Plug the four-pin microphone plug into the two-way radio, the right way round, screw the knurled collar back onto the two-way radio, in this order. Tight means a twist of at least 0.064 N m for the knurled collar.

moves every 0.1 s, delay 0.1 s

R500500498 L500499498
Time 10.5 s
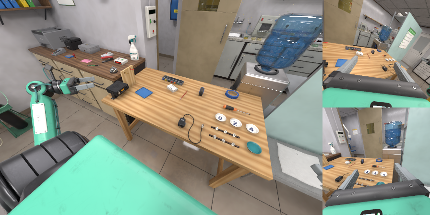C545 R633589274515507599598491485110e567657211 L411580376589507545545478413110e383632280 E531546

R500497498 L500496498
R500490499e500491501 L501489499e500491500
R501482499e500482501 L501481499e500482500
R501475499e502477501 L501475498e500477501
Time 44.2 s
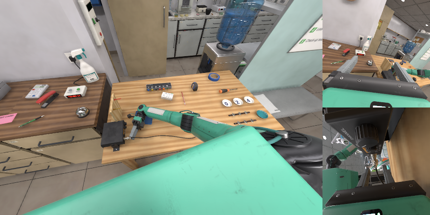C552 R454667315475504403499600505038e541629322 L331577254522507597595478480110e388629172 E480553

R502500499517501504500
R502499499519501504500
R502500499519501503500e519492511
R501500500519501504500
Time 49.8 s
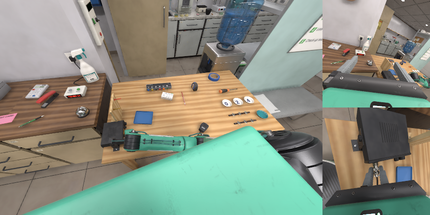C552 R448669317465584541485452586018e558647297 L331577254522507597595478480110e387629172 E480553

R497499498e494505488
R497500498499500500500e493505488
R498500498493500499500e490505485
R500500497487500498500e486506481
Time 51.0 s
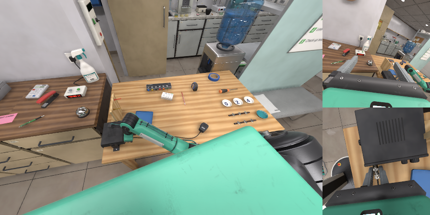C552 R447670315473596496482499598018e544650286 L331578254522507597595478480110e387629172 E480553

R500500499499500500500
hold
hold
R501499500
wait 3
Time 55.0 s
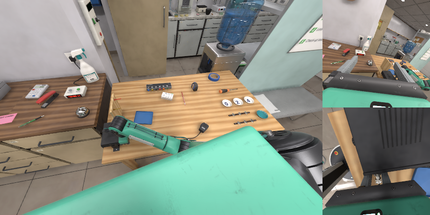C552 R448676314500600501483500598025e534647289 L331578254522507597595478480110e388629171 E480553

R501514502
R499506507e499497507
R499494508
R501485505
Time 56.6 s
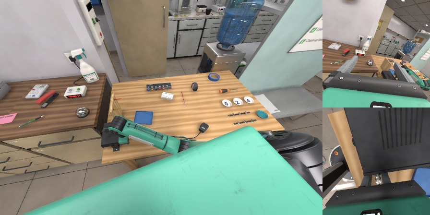C552 R448676314500600501483499598025e534647290 L331578254522507597595478480110e388629171 E480553

R501514501
R500506507
R499495508
R500485505
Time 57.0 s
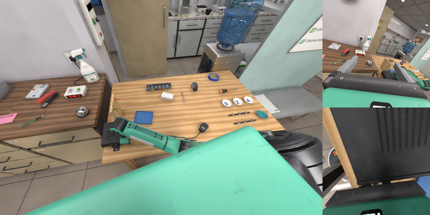C552 R448680316500600500482500598024e535647290 L331577254522507597595478480110e388629172 E480553

R501480503e496496507
R501479502e495495508
R501479502
R501479502
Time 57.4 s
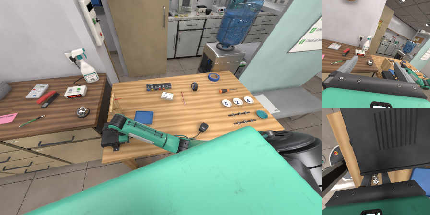C552 R447673316500600500482500598025e534646292 L331578254522507597595478480110e388629172 E480553

R502485497
R502492491
R502498491
R502499495
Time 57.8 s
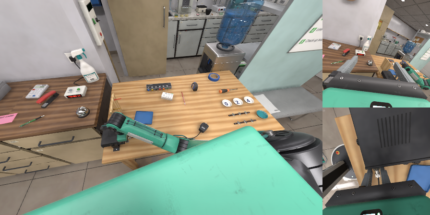C552 R448669314500600500482500598025e532646292 L331578254522507597595478480110e388629172 E480553

hold
hold
R502507496
R502515496
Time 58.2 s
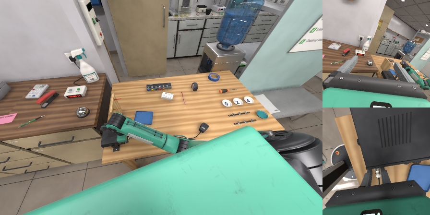C552 R448669314500600501483499598025e533646291 L331578254522507597595478480110e388629172 E480553

R501519497
R501520496
R502520496e504502498
R502519497e504501500
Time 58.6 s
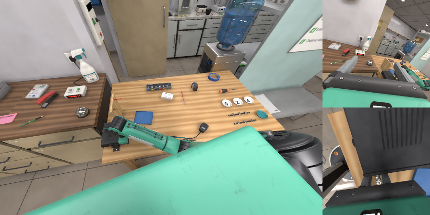C552 R448676314500600501483499598025e534647289 L331578254522507597595478480110e388629171 E480553

R501513503
R500503508
R499492507
R500484503
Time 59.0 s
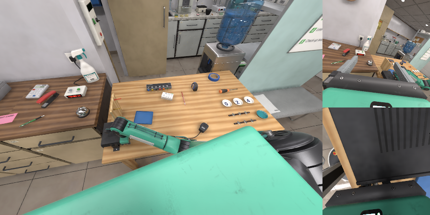C552 R447680316501600500482500598025e535647291 L331578254522507597595478480110e388629172 E480553

R500480503
R501479502
R501478502
R501480501
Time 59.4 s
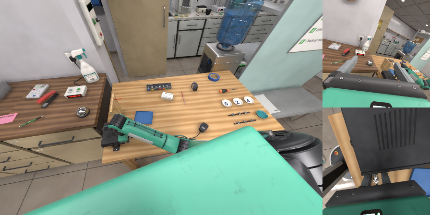C552 R447673316500600500482500598025e533646292 L331578254522507597595478480110e388629172 E480553

R502486496
R502494491e500500499
R502506491
R502514495
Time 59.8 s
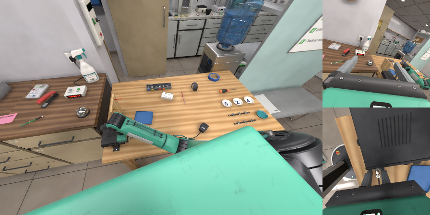C552 R447669314500600500482500598025e532646291 L331578254522507597595478480110e388629172 E480553

R502520496
R502522496
R502522497
R502521497
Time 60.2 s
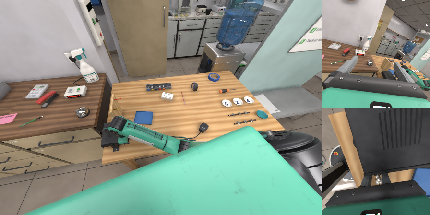C552 R447676314500600501483499598025e534647290 L331578254522507597595478480110e388629172 E480553

R501515503
R500506508
R500494508e497496509
R500484503
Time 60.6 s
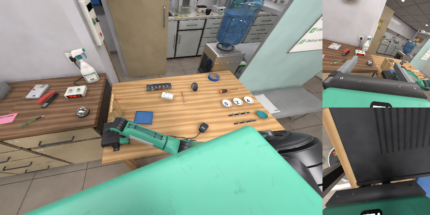C552 R447680316500600500482500598025e534647290 L331578254522507597595478480110e388629172 E480553

R501478502
R501477502
R501477502
R500478502500500501503
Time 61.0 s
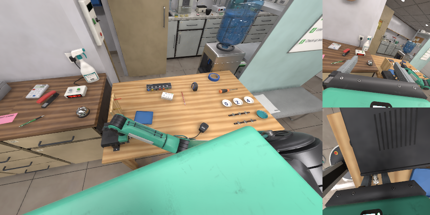C552 R447673316500600500482500598025e533646292 L331578254522507597595478480110e388629172 E480553

R500486499501500507500
R501496495501500513500
R502501495501500516500e526511490
R500502497502500517500
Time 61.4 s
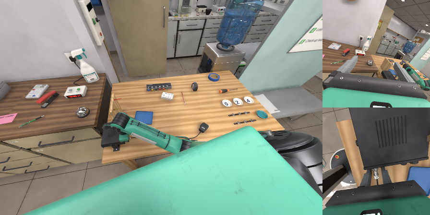C552 R447669315488599501482497598028e536647290 L331578254522507597595478480110e388629172 E480553

R499502500502499517500
R499502500501499515500
R500501499501499510500
hold
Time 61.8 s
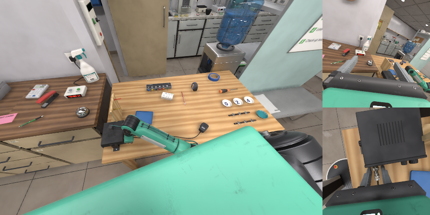C552 R446670315466594503482491598028e547651286 L331577254522507597595478480110e387629172 E480553

hold
hold
R501499500500500500472
hold
hold
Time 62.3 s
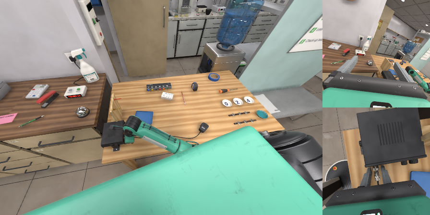C552 R446670315465594503482490598028e548651285 L331578254522507597595478480110e388629172 E480553

hold
R501499499498500500500
R501499498496500499500
R501499498494500499500
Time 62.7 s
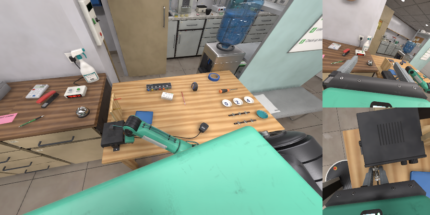C552 R446670315465594502482491598017e548651285 L331577254522507597595478480110e388629172 E480553

R501499498493500499500
R501499498492500499500
R501499498492500499500
R501499498492500499500
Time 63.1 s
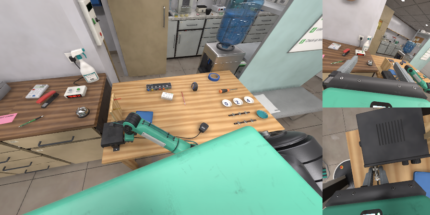C552 R446670315467594493482501598018e546651285 L331577254522507597595478480110e387629172 E480553

R501499498493500498500
R501500498493500498500
R501500498492500499500e494497505
R501499499493500499500
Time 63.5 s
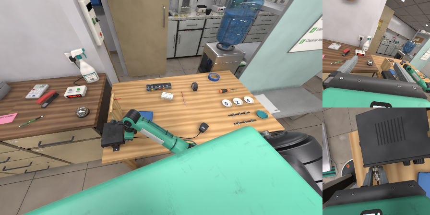C552 R446670314469594484483511598018e543650285 L331577254522507597595478480110e387629172 E480553

R501499499
hold
hold
R501499499500500500512
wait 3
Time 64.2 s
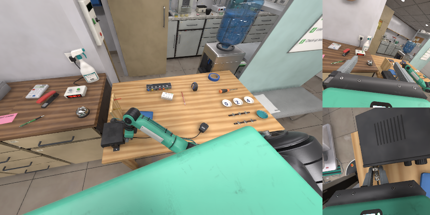C552 R446670314470593478483517597018e542650287 L331578254522507597595478480110e388629172 E480553

hold
hold
hold
hold
R502499501504499495494
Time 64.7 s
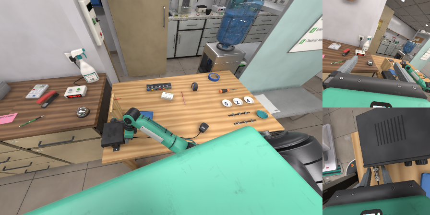C552 R446670314470593478483517597030e542650287 L331578254522507597595478480110e388629172 E480553

R503497501509498489500
R502496500511498486500
R502496500511499486500
R503496500510499486500
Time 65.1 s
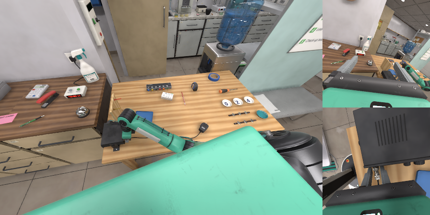C552 R447670315483598487482510598024e538648290 L331578254522507597595478480110e388629172 E480553

R503496500509499487500
R502497497506500492500
R502500493
R502507495
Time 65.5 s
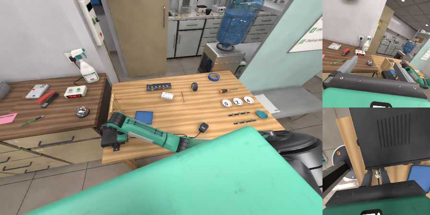C552 R447668314500600500483500598024e533645293 L331578254522507597595478480110e388629172 E480553

R502515495e504501499
R502521495
R502522495499499499500
R502523495
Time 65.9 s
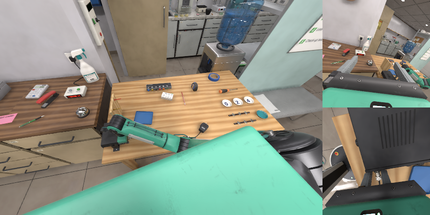C552 R447673314499600501483498599025e534646293 L331578254522507597595478480110e388629172 E480553

R501521496
R501514501
R500504507
R500493507500500501500
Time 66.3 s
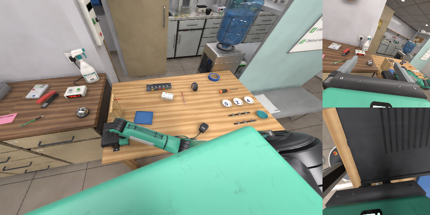C552 R447680314501600500482500598024e535646291 L331578254522507597595478480110e388629172 E480553

R500484504
R500479501
R501479501e495496507
R501479501e495496508
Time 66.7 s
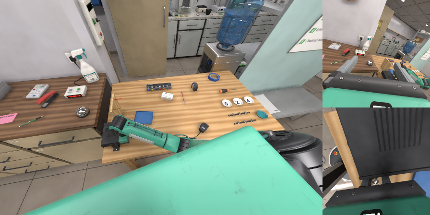C552 R447676316500600500482500598024e534646293 L331578254522507597595478480110e388629172 E480553

R501480501500500501503
R500486498501500507500
R501496494501500513500
R501502495501500516500
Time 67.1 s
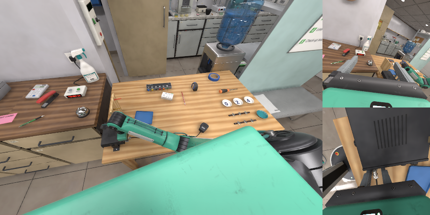C552 R447669316496600501482498598028e535645294 L331578254522507597595478480110e388629172 E480553

R501503498501499516500
R499502499502499516500
R499502500502499516500e525506490
R500501500501499510500
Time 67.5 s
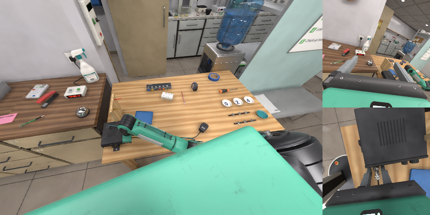C552 R446670315473596503482492598028e545649289 L331577254522507597595478480110e387629172 E480553

R501500499500500504500
hold
hold
hold
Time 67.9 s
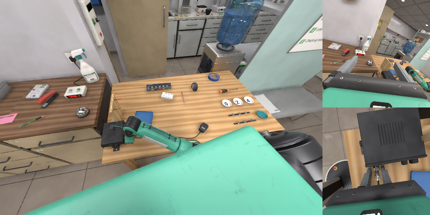C552 R446671315465594503483490598028e549650287 L331578254522507597595478480110e388629172 E480553

hold
hold
R501498499
hold
hold
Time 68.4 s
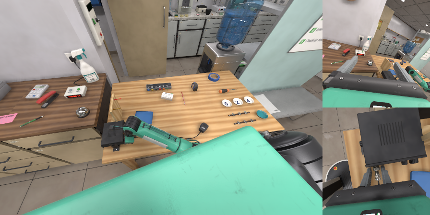C552 R446670315465594503483490598028e549651287 L331578254522507597595478480110e388629172 E480553

hold
R502500500500500500472
hold
hold
hold
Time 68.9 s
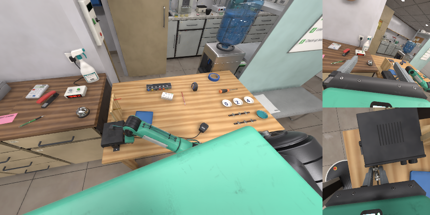C552 R446670315465594503483490598018e549650287 L331578254522507597595478480110e388629172 E480553

R501499498498500500500
R501499497496500499500
R501499497494499499500
R501499497492499499500
R501500497492500499500
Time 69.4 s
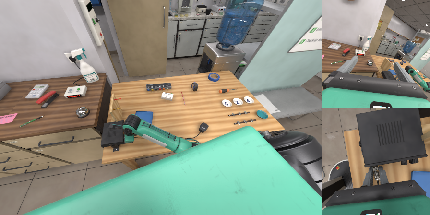C552 R446670315466594499483495598017e548650287 L331578254522507597595478480110e388629172 E480553

R501500497492500499500
R501500497492500498500
R501499497492500498500
R501499497492500499500
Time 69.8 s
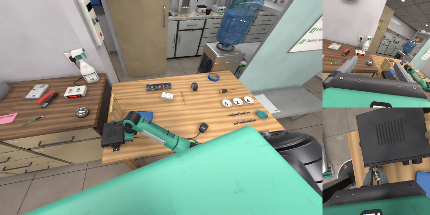C552 R446670315467594488483506598018e546650287 L331578254522507597595478480110e388629172 E480553

R501499497492499499500
R501499497494499499500
hold
R501499498498500500500
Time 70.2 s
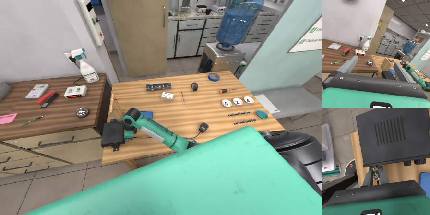C552 R446670314469593480483516597018e543649288 L331578254522507597595478480110e388629172 E480553

hold
hold
R501500498499500500512
hold
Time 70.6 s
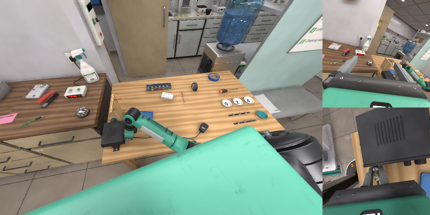C552 R446670314469593479483517597018e543649288 L331578254522507597595478480110e388629172 E480553

hold
hold
hold
hold
R505492501500500500515
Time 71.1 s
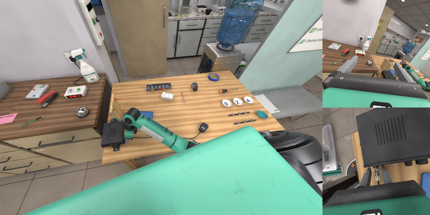C552 R446670314469593478483518597030e543649288 L331578254522507597595478480110e388629172 E480553

R510485503500500500532e504498508
R516481506
R522480507
R530478509501499500500
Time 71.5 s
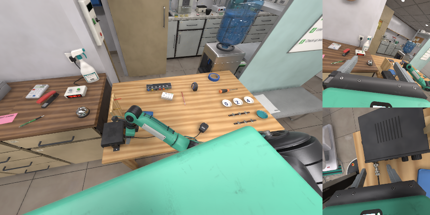C552 R450665315469593478483518597062e545649290 L331578254522507597595478480110e388629172 E480553

R536479509501498500500
R544483510501497499500
R549489509502495498500
R551495508503493498500e542496510
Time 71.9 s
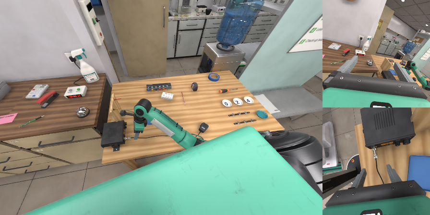C552 R464657319470593478481516597062e554649292 L331578254522507597595478480110e388629172 E480553

R554499508504492498500e556488521
R555502507504491497500e565478528
R555505507504490496500e564475522
R555506507504489497500e563471517
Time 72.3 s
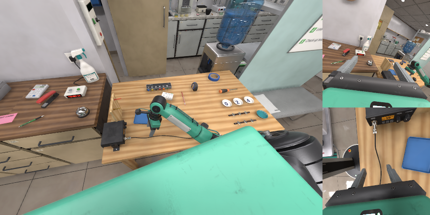C552 R486656323476595481470512595062e577644300 L331577254522507597595478480110e387629172 E480553

R555506506504489497500e559472510
R555506506505489497500e553474501
R555506507505489497500
R555506507505489497500
